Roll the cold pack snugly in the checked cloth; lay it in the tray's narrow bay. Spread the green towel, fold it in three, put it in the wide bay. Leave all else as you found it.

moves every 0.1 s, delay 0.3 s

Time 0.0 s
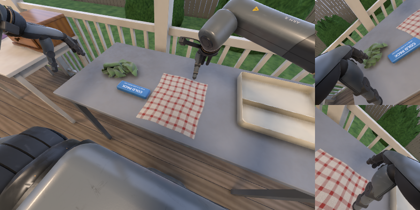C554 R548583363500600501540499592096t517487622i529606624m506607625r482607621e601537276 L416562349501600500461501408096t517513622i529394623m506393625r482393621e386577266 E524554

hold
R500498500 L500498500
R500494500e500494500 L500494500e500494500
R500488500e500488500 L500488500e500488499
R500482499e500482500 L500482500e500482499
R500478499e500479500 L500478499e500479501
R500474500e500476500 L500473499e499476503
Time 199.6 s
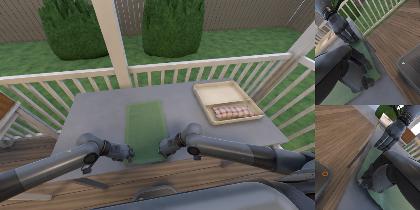C550 R513660298495600499401495488000t515536624i524549624m506550625r487547621e616589266 L458661293502600500401501487032t516477623i526428625m506430625r486434621e378576234 E492550

hold
L499504500
L499510501
L499513502
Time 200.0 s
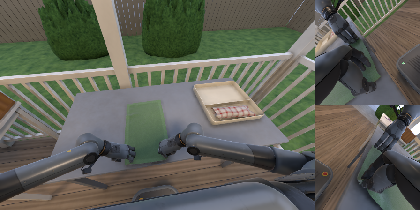C550 R513660298495600499401495488000t515536624i524549624m506550625r487547621e616589266 L458661293502600500401502488041t517482623i526425625m506425625r485425621e378576234 E492550

L499512502
L500508502
hold
hold
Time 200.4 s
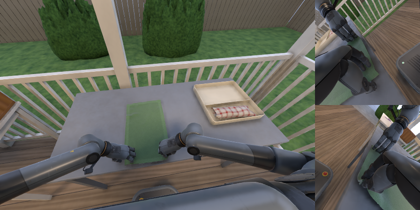C550 R513660298495600499401495488000t515536624i524549625m506551625r487547621e616589266 L457665293502600500401502488041t517482623i526425625m506425625r485425621e379578234 E492550

L499503500500500501500
hold
hold
L501502500500500500500t500498500i500501500m500501500r500501500
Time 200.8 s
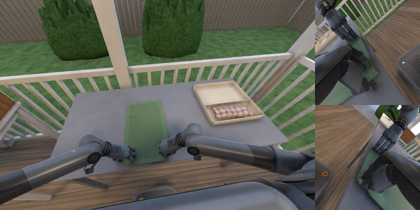C550 R513660299495600499401495488000t515536624i524549625m506551625r487547621e615589266 L457666294502600500401502488040t517482623i526425625m506426624r485425621e379579235 E492550

L502502501500500499500t500494500i500505500m500504500r500505500
L503502501500500498500
R500500500 L503502501500500498500i500504500m500504501r500505500
L503503501500500498500t500495500i500505500m500504501r500505500
L504503501500499498500t500495500m500504500r500505500
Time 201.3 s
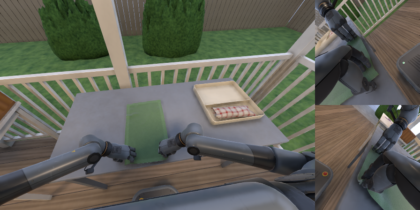C550 R513660298495600499401495488000t515536624i524549625m506551625r487547621e615589266 L458665294503600500401503488037t517481624i526427625m506428624r485426621e379579235 E492550

L504503500t500494500i500505500m500505500r500505500
L504503500500500499500t500493500i500505500m500505500r500505500
L504503500t500492499i500505500m500505500r500505500
L504503500t500492499i500505500m500505500r500505500
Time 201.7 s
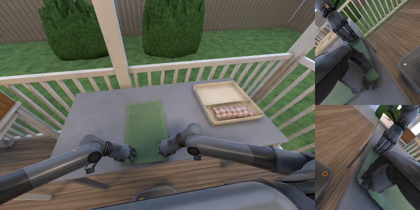C550 R513660298495600499401495488000t515536624i524549625m506551625r487547621e616589266 L459665294505600501401505488030t517479624i525433625m506433625r486433621e380580235 E492550

L504503500t500493499i500505500m500505500r500505500
L504503500t500494500i500505500m500505500r500505500
Lt500495500i500505500m500505500r500505500
L502503500t500495500i500505500m500504500r500505500
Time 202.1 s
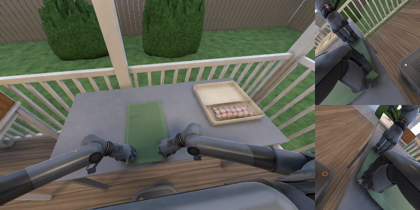C550 R513660298495600499401495488000t515536624i524549625m506551625r487547621e615589266 L461665294505600501401505488019t516474624i525439625m506439624r486439621e380581235 E492550

Lt501494500i500505500m500505500r500505500
Lt501494500i499505500m500504500r500505500
Lt501493499i499506499m500505500r500505500
L499502500t500491499m500505500
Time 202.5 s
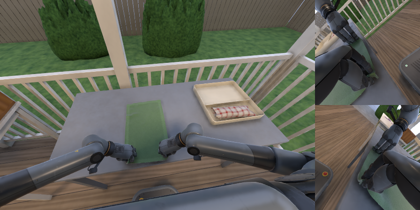C550 R513660298495600499401495488000t515536624i524549625m506551625r487547621e615589266 L462665295505600501401506488007t516469624i524445625m506445624r487446621e380582236 E492550

L499498500t501488497i500506498m500502499
L499493500t503472490i499515494m500506496r500501500
L499488500t506459480i498524488m500511493
L500487499t507456476i498526486m500513493
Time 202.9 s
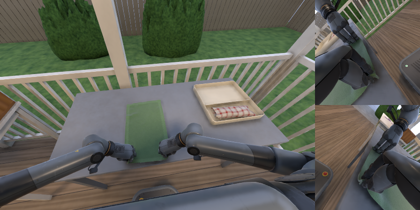C550 R513660298495600499401495488000t515536624i524549625m506551625r487547621e615589266 L462665295506600501401506488002t516468625i524448625m506449625r487452621e380581236 E492550

L500492499
hold
hold
hold
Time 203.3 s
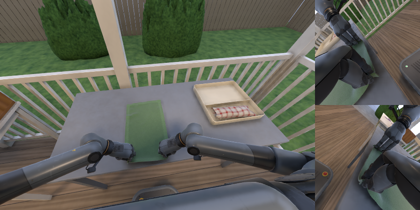C550 R513660298495600499401495488000t515536624i524549625m506551625r487547621e616589266 L462661294506600501401506487000t516465624i524449625m506449625r487452621e379579235 E492550

R499494505500501500500 L499494506i498527486
R499486512500502499500 L498486512500499501500
R498475523500502498500 L496475521500498502500
R497467531500503498500 L495467529500497503500
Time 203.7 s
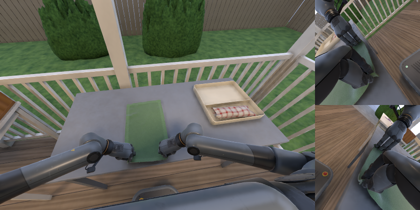C550 R513660298495600499401495488000t515536624i524549625m506551625r487547621e616589266 L462660294506600500401506488000t516465624i524448625m506449625r487452621e379579235 E492550

R496461535500504498500 L494463534500496503500m500513493
R496460536500504498500 L494462536500496503500
R496461537501504499500 L493462537501496502500
R497462538502504499500 L494462538502496502500
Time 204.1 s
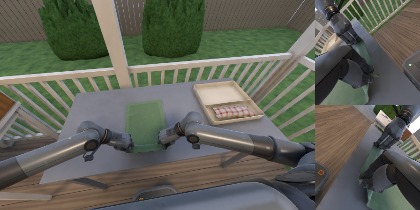C550 R512648309497600500400497492000t515536624i524549625m506551625r487547621e615586271 L460648305503600501401503484000t516465624i524448625m506449625r487452621e378575239 E492550

R497463540503505499500 L494463539502495502500
R496464540504505500500 L494465539503495501500
R496465541505505501500 L494466540504495501500
R496466541505505501500 L494467541505495501500
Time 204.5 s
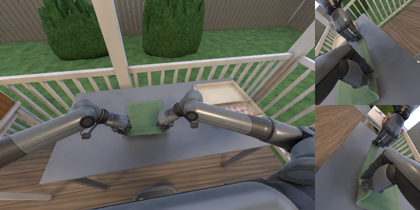C550 R510631325499600502400499498000t515536624i524549625m506551625r487547621e612582281 L458632321500600503402501478000t516465624i524448625m506448625r487452621e379571247 E492550

R496467541505506500500 L494467542506494501500e505492519
R496468542505506500500 L494468542506494501500e507492521
R496473545507506501500 L494474545507494501500e509497521
R496482548508506501500 L494482548508494501500e512500523
